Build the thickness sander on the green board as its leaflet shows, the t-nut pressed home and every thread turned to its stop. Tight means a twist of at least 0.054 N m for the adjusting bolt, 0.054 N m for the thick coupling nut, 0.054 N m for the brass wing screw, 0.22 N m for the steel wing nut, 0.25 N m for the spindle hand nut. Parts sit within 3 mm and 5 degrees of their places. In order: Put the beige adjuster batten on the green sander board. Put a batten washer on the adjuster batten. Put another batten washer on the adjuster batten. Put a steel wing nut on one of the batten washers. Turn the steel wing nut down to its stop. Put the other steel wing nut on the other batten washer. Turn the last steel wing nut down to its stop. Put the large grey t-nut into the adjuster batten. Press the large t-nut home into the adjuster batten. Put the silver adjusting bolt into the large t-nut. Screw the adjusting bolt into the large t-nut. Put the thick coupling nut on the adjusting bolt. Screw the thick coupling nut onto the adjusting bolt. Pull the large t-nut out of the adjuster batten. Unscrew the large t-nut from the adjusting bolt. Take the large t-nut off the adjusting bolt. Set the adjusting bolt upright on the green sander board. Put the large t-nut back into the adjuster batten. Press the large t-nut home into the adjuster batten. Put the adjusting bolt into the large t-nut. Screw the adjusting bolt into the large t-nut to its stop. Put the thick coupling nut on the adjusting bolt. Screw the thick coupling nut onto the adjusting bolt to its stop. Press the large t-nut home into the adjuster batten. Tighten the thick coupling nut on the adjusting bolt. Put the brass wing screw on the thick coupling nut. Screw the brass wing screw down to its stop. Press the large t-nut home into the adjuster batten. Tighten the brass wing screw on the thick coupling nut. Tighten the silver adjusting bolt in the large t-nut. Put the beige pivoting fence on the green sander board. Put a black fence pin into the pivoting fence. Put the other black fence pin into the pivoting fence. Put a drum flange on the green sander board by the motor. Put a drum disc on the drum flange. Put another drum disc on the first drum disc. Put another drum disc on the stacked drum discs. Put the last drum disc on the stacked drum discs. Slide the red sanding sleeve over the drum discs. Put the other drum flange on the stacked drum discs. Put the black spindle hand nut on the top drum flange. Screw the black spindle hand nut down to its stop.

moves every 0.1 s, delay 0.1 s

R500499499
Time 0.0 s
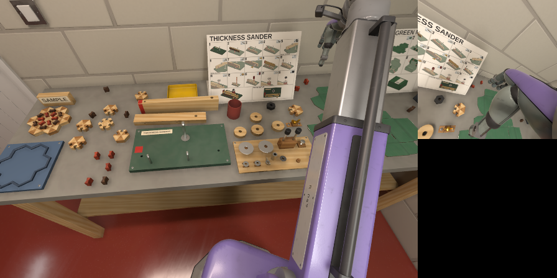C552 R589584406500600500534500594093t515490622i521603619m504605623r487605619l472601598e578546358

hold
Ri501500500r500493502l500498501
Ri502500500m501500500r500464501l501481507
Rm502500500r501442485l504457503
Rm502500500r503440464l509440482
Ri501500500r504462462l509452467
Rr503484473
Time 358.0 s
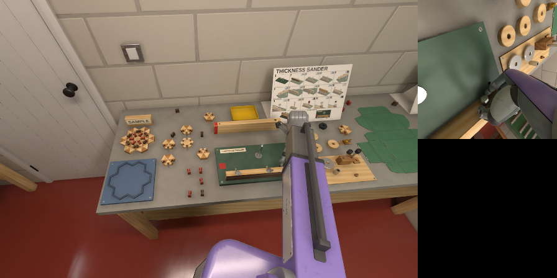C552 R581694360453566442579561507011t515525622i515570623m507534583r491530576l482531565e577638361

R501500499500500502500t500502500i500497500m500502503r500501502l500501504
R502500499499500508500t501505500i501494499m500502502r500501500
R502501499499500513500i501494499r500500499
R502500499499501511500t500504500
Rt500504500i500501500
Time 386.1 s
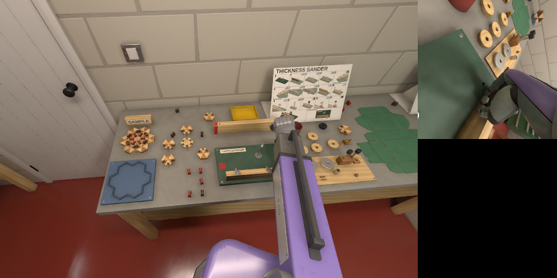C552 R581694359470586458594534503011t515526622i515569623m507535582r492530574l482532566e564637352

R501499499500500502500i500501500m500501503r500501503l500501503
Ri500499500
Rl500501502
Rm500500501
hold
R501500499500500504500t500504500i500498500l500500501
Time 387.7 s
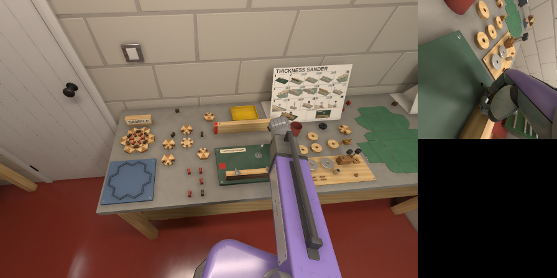C552 R581694359489591459599513503000t515534621i516561622m507534582r492530574l483531566e560637351

R492502499505499451500t501509497i501492498m500499496r500499496l501499496
R493502500504499461500t501507498i500493498m500499496r500499496l501500496
R496502500502500478500t502510497i501490498m500499496r500499496l501500496
R500501499501500493500t502511497i502487497m500499496r500499496
Ri502486497m500499496r500500496l500500497
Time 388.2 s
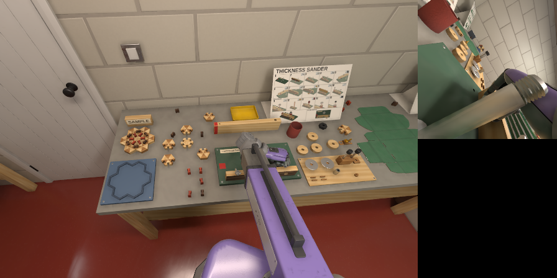C552 R580694359544583464589454503000t515536621i516563622m507532576r492528568l483530560e535656349

Rm500500497
Rt501508497i501491498
Rt500503499i500497500m500500501r500500501l500500501
R501500500499500503500t500500499i500501500m500500502
R503499499498500517500t500499500
R506498499497501531500i500501500
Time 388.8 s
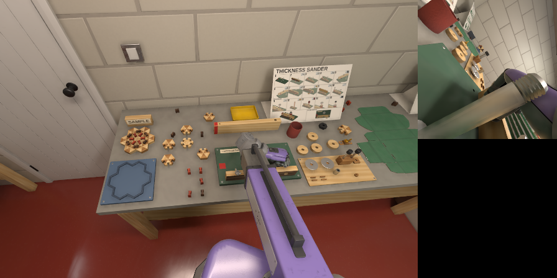C552 R580694359543583464589455503000t515534621i516563622m507532574r492528566l483530558e535656349

R508497499497501540500t500499500
R508498500497500541500t500497500i500502500
R507498500497500542500t500493500i499506501m500501503r500500503l500500502
R507499500497500540500t500492500r500500505l501499505
R505499500498500526500t500495500m500503506r499502508l500501508
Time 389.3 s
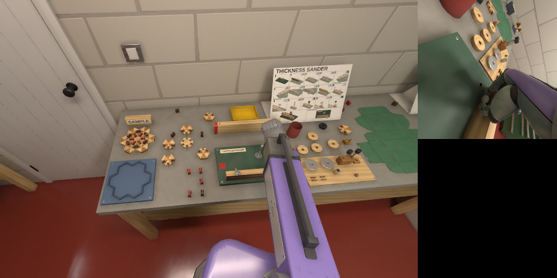C552 R581694359487590459599516504003t515530621i516566623m507532575r492528568l483530559e557638351

R503499499499500511500t500499500m500503506r499501504l500500504
Rm499502505r499501503l499502505
Ri500499500r500501503l500502505
Rm500501503
R501500499500500504500t500503500i500493499m500501504r500502502l500501504
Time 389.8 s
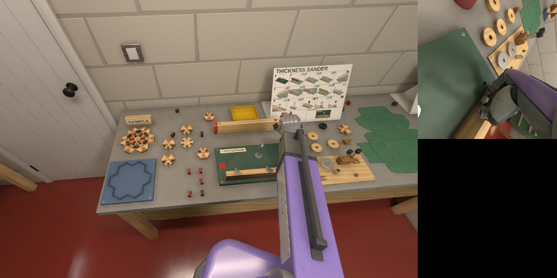C552 R581694359466584457592539503011t515526622i515571623m506535583r491530576l482531567e568636352

R502500499499500511500t500504500i500492499r500501501
R503500499499501513500
Rt500503501i500499500
Rt500503500i499504500
Rt500504500
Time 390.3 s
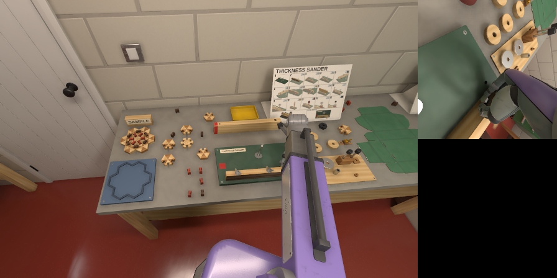C552 R581694359455578457586550502005t515530622i515565623m506536587r492530577l482532570e574635353

R499500499501500491500t501503499i501496500m500500499r499501500l501500500
R496500499502500473500t501507498i501491499m500499496r500500497l501500497
R493499498504499459500t501511496i502486497m500498496r500499496l502499496
R491499498505499453500m500498496r500499496
R492500498505499452500t502513496i502487497m500498496r500499496l502499496
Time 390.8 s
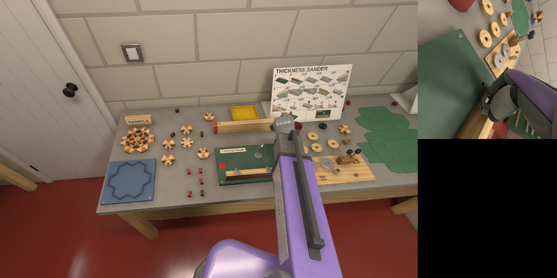C552 R581694359482589459598521503000t515534621i516562622m506535584r492531576l482532568e560637351

R492502499505500451500m500499496r500499496l501499496
R494502499504500461500m501499496r500499496l501499496
R496502500502500478500t501511496i502489497m501499496r500499496l501499496
Rt501507497i501492498m500499496r500499496l501500497
Rt501505499i501494499m500499496r500499496
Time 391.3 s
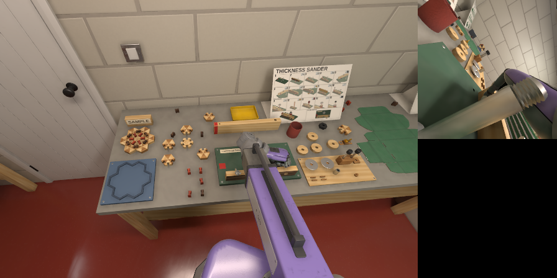C552 R580694359543583464589455503000t515535621i516562622m507533578r492529571l484530562e535656349

Rt501506498i501491498m500500497r500500497l500501500
Ri501491498m500500499l500501500
Rt500502499i500497499m500500501r500501500l500500501
R501500499500500503500t500499500i500501500m500500502r500500501
R504499499499500517500
R506497499497500531500t500499500
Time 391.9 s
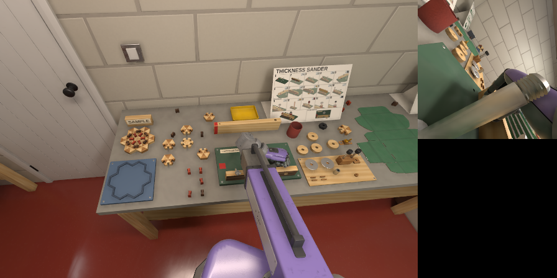C552 R580695359543583464589455503000t514535621i515564622m507532575r492529569l483530560e535656349

R508496500496500540500t500498500i500501500
R508497500497500541500t500496500i500503500
R508499500497500542500t500491500i499507500m500501503r500501503l500500502
R507499500497500539500m500500505
R505499500498500526500i499505500m500500506r499501503l499501507
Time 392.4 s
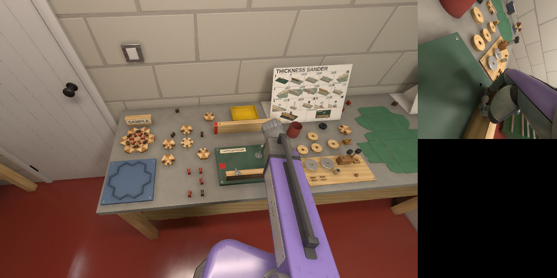C552 R581694359486590459599517504005t515530621i516567622m507533576r492529570l483530560e558638351

Ri500503501m499501505r499502506l499501507
Rt500499501r499501503
Rm500501502r500501503l500502504
Rm500501502r500500502l500501502
R502500499500500504500t501503500i500493499m500503504l500501503
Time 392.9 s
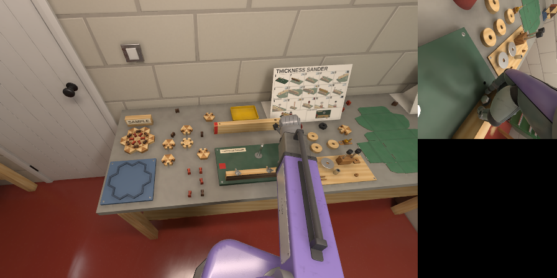C552 R581694359466584458592539503014t514524622i515573623m506534583r491531576l482531568e568636352

R503500499499500512500t500506500i500490499
R503500499499500514500i500492499
Rt500505500i500497500
Rt500505500i499503501
Rt501502499i500501500m500500499
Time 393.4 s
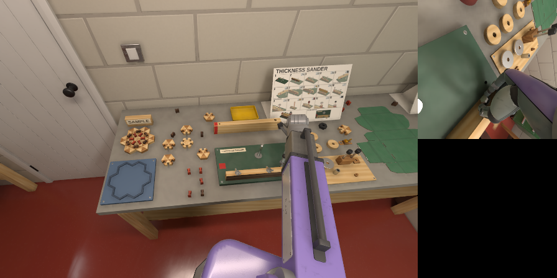C552 R582694359455578457586551503006t515530622i515565622m506537587r492530577l482532570e574635353

R500501499500500500500t501507498i501493499m500499497r500501498l501500499
Rt501511496i502487497m500498496r500499496l502499496
R499500499501500490500t501512496i502486497m500498496r500499496
R496500499502500473500m500498496r500499496l502499496
R493499498504500459500t502512496i502490498m500498496r500499496l502500496
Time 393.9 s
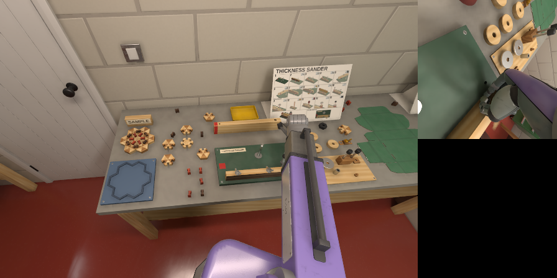C552 R581694359459580457588547503000t515534621i516562622m506535583r492529575l483531567e572635352

R491500498505500453500t501508498i501494499m500499496r500499496l501499496
R491501498505500451500t501506498i500497499m500499496r500499496l501499496
R492503499504500451500t501504499i500499500m500499496r500499496l500500497
R493503499504499461500t501503499m500499496r499500497l500501499
R496502499503499478500t501506498i501495499
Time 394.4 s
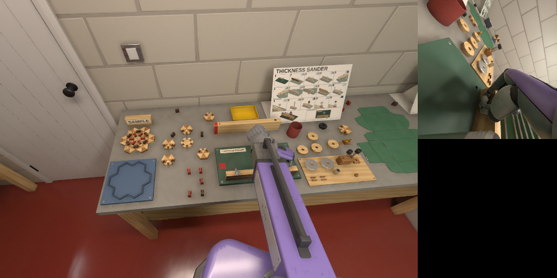C552 R581694359527589462596472503000t515534621i516562622m506533577r492528569l483530561e541649349

Rt501509497i501489498m500500497r500501498l501501500
R501500500500500499500t502510496i502487497m500500497r500500497l501501499
Rt501506498i501492498m501500497r500500497l501500498
Rt501503499i501496499m500500498
Rt500501500i500499500m500500501r500500501l500500501
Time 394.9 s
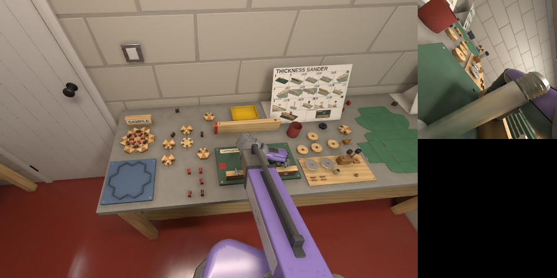C552 R580695359544583465589454503000t515535621i516563622m507533572r492528567l483531559e535656349

R501499499500500503500t500499500i499500500
R503498499498500517500
R506498499497500531500t500499500i500501500
R508497500496501540500t500499500
R508497500496501542500t500497500i499503500
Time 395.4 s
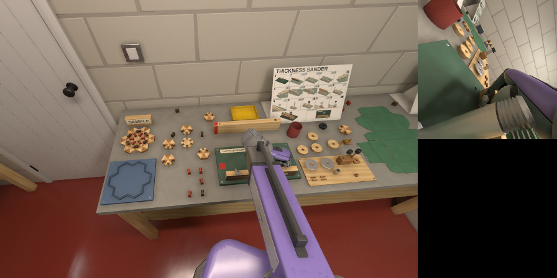C552 R580695359526589463596474504000t515534621i515565623m507533573r492528568l483531559e541649349

R508498500497500542500t500494500i499505500m500501503r500501503l500500503
R508499499498500539500t500494500i499505500r499502505l500500505
R505499499498500526500i499505500m500500507r499501506l500500504
Rt500498501m500500507r499502506l500500505
Ri500503500m500501506r500501503l500500505
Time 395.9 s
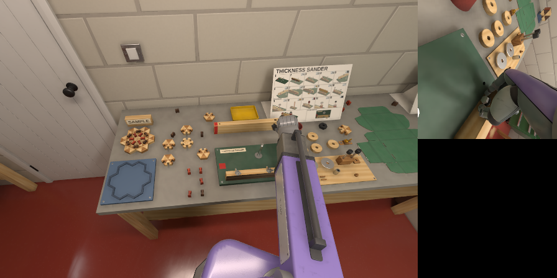C552 R581694359468585458593537503008t515527621i515569623m507533577r492530573l483531564e567636352

Rr500501503l500501503
Rm500501503l500501503
R502500499500500504500t500504500i500496500m499502504l500502503
R503501499499500512500t501506500l500501503
R503501499499501514500t500505500i500495500
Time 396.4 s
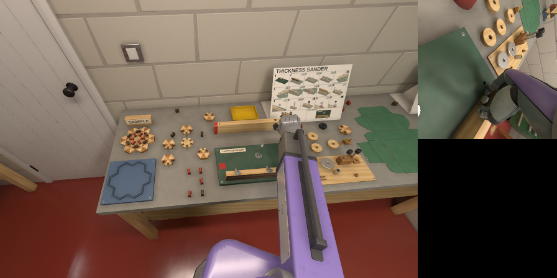C552 R581694359465583457592540503010t515527622i515570623m507535585r491531578l482532569e569635352

R502500499t500504500i500495500
Rt500500499i500497500
Rt500505498i500495499m500500499r500501500l501500500
R499500499501500490500t501509497i501491498m501499496r500500497l501500497
R496500498502500473500t501513496i502486497m501498496r500499496l502499496
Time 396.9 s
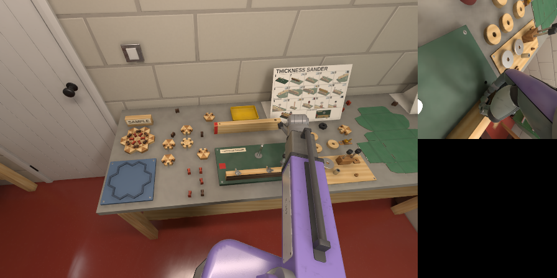C552 R582694359455578457586550502002t515533621i515564623m506536586r492530577l482532570e574635353

R492499498504500459500i502488497m501498496r500499496
R491499498505499453500i502490498m500498496r500499496l501499496
R491501498505499452500t502511496m500498496r500499496l501499496
R492503499505499451500t502509497i501493498m500499496r500499496l501499496
R493503499504500461500t501507498i500495499m500499496r500499496l501500496
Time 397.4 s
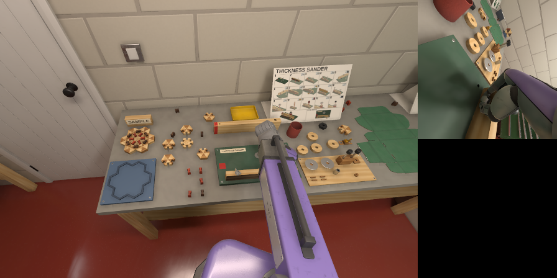C552 R581694359512591461599488504000t515535621i516561622m507533580r492529572l483531563e546644349

R496502500502500478500t501506498i500496499m500499496r500499496
Rt501506498i501493499m500499496r500500496
Rt501509497i501489498m500500496l500501498
Rt502511496i502488497r500500497
Rt501508497i501491498
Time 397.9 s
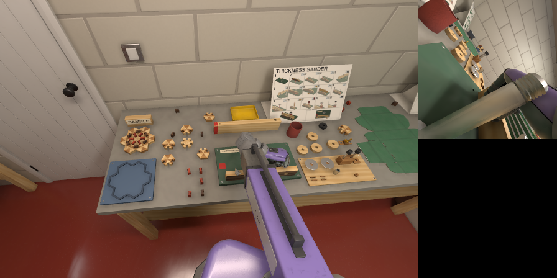C552 R580694359544583464589454503000t515535621i516563622m507532574r492528567l483531559e535656349

Rt501503499i501497499m500500501r500500501l500500501
R501500499500500503500t500499500i500501500
R504499499499500517500
R506498499497500531500t500498500
R508497499496500540500t500498500i500501500
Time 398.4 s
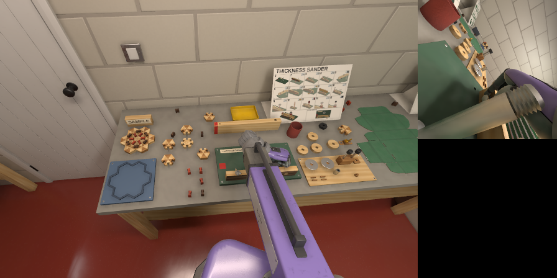C552 R580695359531588463594467503000t515534621i516565622m507532574r492528567l483531559e537653349

R508497500496500542500t500496500i499503500
R508498500497500542500t500493501i499506501m500501503r500500503l500500504
R508499499497500539500t500493501r500500504
R505499499498500526500t500496501i499505501m500500507l500499506
R503499499m500500507r499501503l500500506
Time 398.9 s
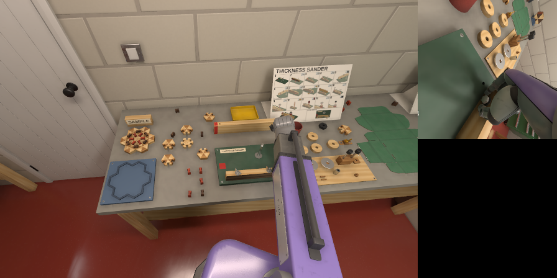C552 R581694359470586458594535504009t515527622i516569623m507533577r492528571l483531562e563637351

Rr499501503l500500505
Rm500501503r499501503l500501503
Rm499501502r500501502l500501503
R501500498500501504500t500504500i500495500m499503504r500502503l500502504
R503500498499501512500t500506500i500493499
R503500499499500514500
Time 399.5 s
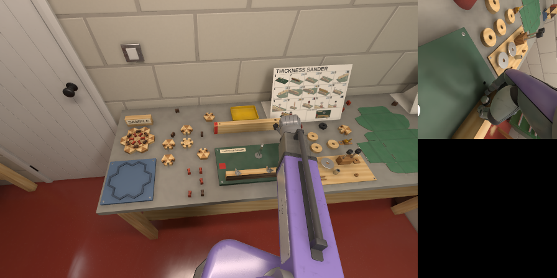C552 R581694359465583458592540503010t515527622i515570623m506534585r492530577l482531568e569635352

R502500499499500508500t500505500m500501501
Ri500501500
Rt500504498i500499500m500500499r499500500
R499501498501500491500t501508497i501493499m500499496r500499497l501500497
R496500498503500473500t502511495i502489497m500498496r500499496l501499496
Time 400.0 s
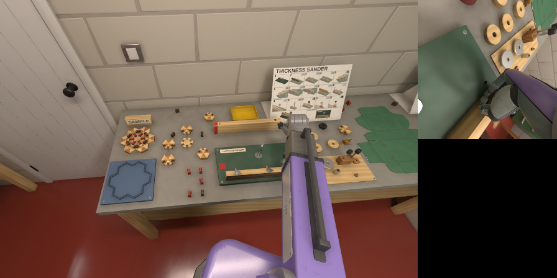C552 R582694359456578457586550502001t515534622i516565622m506536587r492531578l482532570e574635353

R493499498504500458500m501498496r500499496l502499496
R491499498504500452500t501515495i501489497m501498496r500499496l502499496
R491501499504499451500t501514496m500498496r500499496l501500496
R492502499505499451500m500499496r500499496l501499496
R494502499504499461500m500499496r500499496l501499496
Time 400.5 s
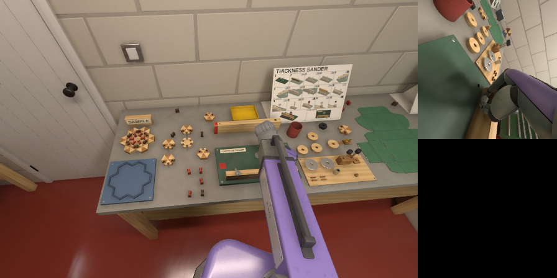C552 R581694359512591461599488504000t515536621i516563622m507533580r492529572l483531563e546644349

R497502499503500478500t502512496m500499496r500499496l501500496
R500501499501500493500i502487497m500499496r500499496
Rm500499496r500500496
Rm500500496l500501499
Rt501509497i501490498m500500498
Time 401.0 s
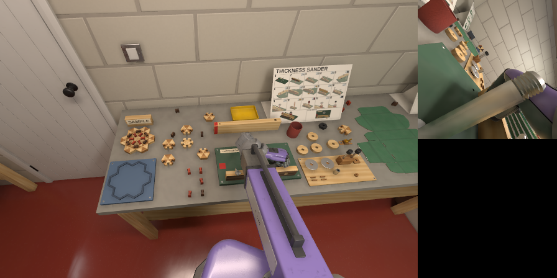C552 R580694359544583465589454503000t515536621i516563622m507532574r492528567l484531558e535656349

Rt500503499i500497499m500500501r500499500l500500501
R502500499500500503500t500499500i500501500m500500502r500500501
R504499499498500517500m500500502r500500501
R506498499497501531500t500499500i500501500
R508497499496501540500t500499500
R508498499497500541500t500497500i500503500
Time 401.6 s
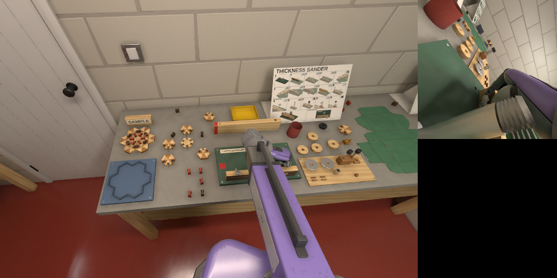C552 R580695359525589462596474504000t515534621i516565623m507532574r492528567l484531558e541649349

R508498499497500542500t500492500i500507500m500501503r500500503l500500504
R508499499497500539500t500489500i499510500m500502507l499500506
R506499500498500527500i499511499m500502505r499503506l499500504
Rt500497500i498509499m500501503r499502506l499501508
Ri498507499m500501503r499502505
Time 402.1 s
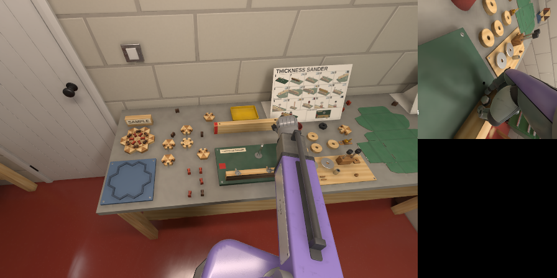C552 R581694359468585458593537503014t515524622i516573623m507534580r492529572l483531563e567636351

Ri499504500r500501503l500501506
Ri499503501m499502506r500501502
Ri499501501l500501502
R501499498500500501500
R502500498499500507500t500504500i500495500m500501501
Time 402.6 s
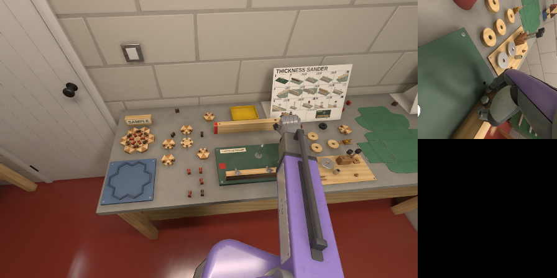C552 R581694359466584458592539503017t515524622i515577623m506535586r491531578l482532570e568636352

R503501498498501513500t500507500i500491500
R503501498499501512500t500509500i500488499
Rt500503500i500488499
R501501498500500501500t500502500i500495499
Rt500502500i500499500
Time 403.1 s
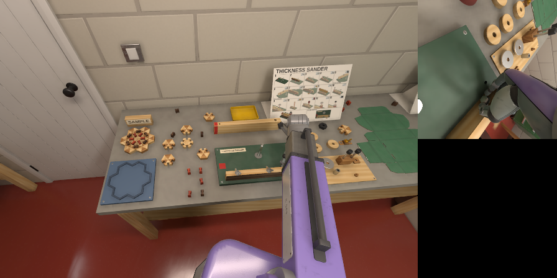C552 R582694359455578457586551503004t515532622i516566623m506536587r492530577l482532570e574635353

hold
hold
R500501499500501500500
R500501499500501498500
R497500498501500484500i500499500
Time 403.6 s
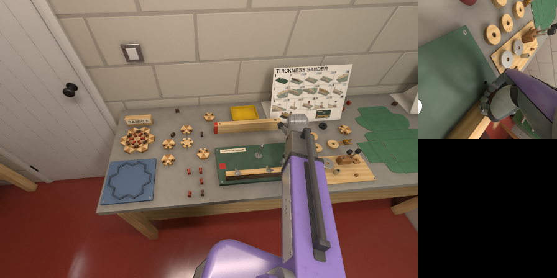C552 R582694359456579457587550502002t515533622i516565622m506536587r492530578l482532570e574635353

R495499498503500467500
R492499498504500456500t500499500
R492500498505500452500i499501500
R492501498505499451500t501505499i500498500m500500499r500500499
R492501498505499453500t501511497i501493499m500498496r500499496l501499497
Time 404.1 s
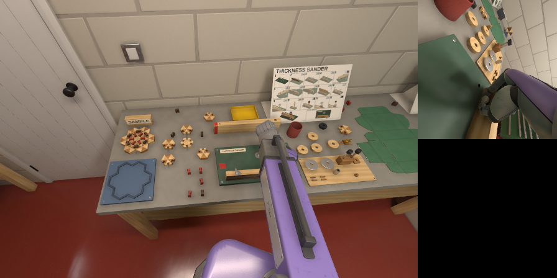C552 R581694359510592461599490503004t515531622i516565623m506536587r491531578l482532570e550642350

R494501498503499467500t501514495i501489497m500498496l502499496
Rm500498496r500499496
Rt501510497i501488497m500498496r500499496l502500496
Rt501506499i501493499m500498496r500499496l501499496
Rt501505499i501495499m500499496r500499496l501499496
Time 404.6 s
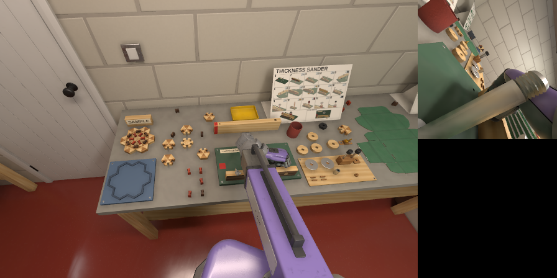C552 R580695359544583464589455504000t515536621i516563622m506534581r492530573l483531565e535656348

Rt500503499i500497499m500500499r500500499l500500499
Rt500500499i500499500m500501502r500501502l500501502
R502499499500501508500i500500499m500501503
R505498499498501522500t500499500i500501500
R507497499497500535500t500499500l500500501
R508498499496500541500t500499500i500501500l500500501
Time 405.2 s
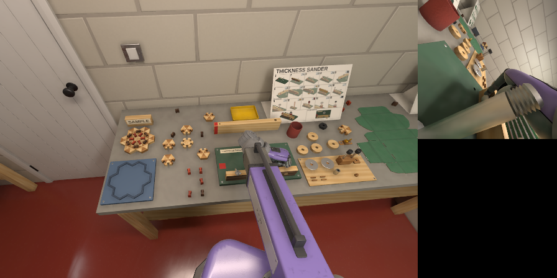C552 R580695359533587463594466503000t515534621i516565623m506534581r492530574l483531564e539651349

R508498499497500542500t500496500i500505500
R508499499497501542500t500489500i499510500m500501503r500500502l500501502
R507499499498500535500t500488500i499512499m500502504r500501503l500500504
R505499499499500520500t500493500i498513499m500502504l500500504
Rt500498500i498511498r500501502l500500503
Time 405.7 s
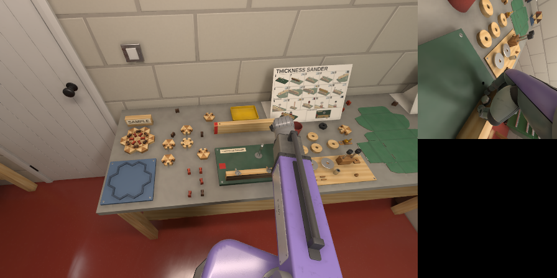C552 R581694359471586458594533503014t515524622i516571623m506535584r492530576l483531566e565636351

Ri498508499l500501502
Ri498506500m500500501
Rl500501502
Ri498503500
Ri498502500
Ri498501500
Ri498500500
hold
Ri499499500
hold
Ri499498500
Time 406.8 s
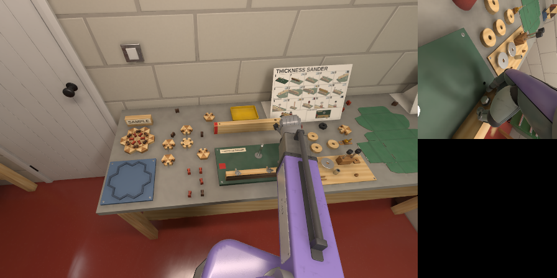C552 R581694359466584458592539504020t515522622i515579623m506536587r492532578l482532570e568635351

hold
Ri499498500
Ri499497500
hold
R500500498499501502500i499496500
R501500498498501509500t500504500i500493500
R502501497497501514500t500507500i500490500
Rt500510501i500489500
R501500498499500504500t500508500i500489499r499500500
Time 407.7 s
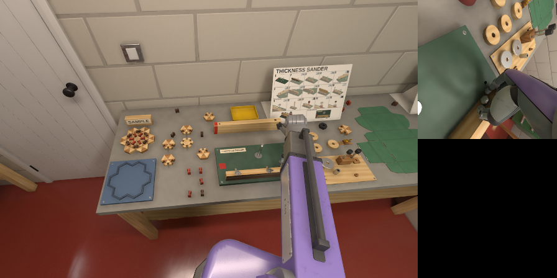C552 R581694359456579457587550502012t515527622i516573623m506536587r492531577l482532570e573635352

Rt500501500i499496500
Rt500505498i500492499m500499498r499500498l501500499
Rt501509497i501488498m500498496r500499496l501499496
Rt501512496i501486497m500498496r500499496l502499496
R500501498500500500500t501512497i502487497m500498496r500499496l502499496
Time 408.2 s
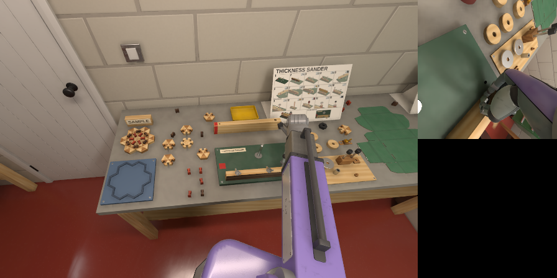C552 R582694359456578456586550502000t515534621i516562622m506535584r492530575l482531568e574635353

Rt501513496m500498496r500499496l502500496
Rm500499496r500499496l501499496
R499500498500501496500t500508497i500492498m500499496r500499496l501499496
R497499498502500480500t500504499i500497499m501499496r500499496l501500497
R494499498503500464500t500503500i500498500m500500497r500500497l500501499
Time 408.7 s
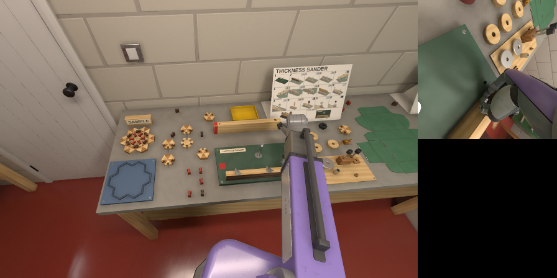C552 R582694359459580457589546502000t515534621i516561622m506532578r492529570l483530561e573635353

R491499497504499454500t501504499l500501501
R491501497504499451500t500506498i500496499m500501500r499501499l500501502
R491502497504499451500
R492503498504499455500t501508497i501492498m500500499r500501498l501500501
R496502498503499471500t501512496i501487497m500500497r500500497l501500499
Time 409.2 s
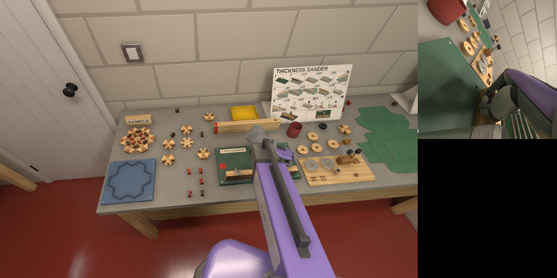C552 R580694359528588462596471503000t515535621i516563622m507533576r492529569l483531561e543647349

Ri502486496m500500496r500500496l501500498
Rm500500496r500500496l501500498
Rr500500496l501500498
R500500499i501487497l500500499
Rt500505498i500494499r500500499
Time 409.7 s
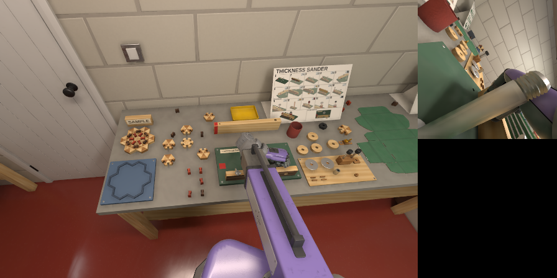C552 R580695359544582464589455503000t516536621i516563622m507533571r492529565l483531558e535656349

Rt500499500i500499500m500500501r500500501l500500501
R502499498499501510500i501500500
R505498498498501526500t500499500i500501500
R508497499497501538500t500499500
R508497499497501541500t500498500i500501500
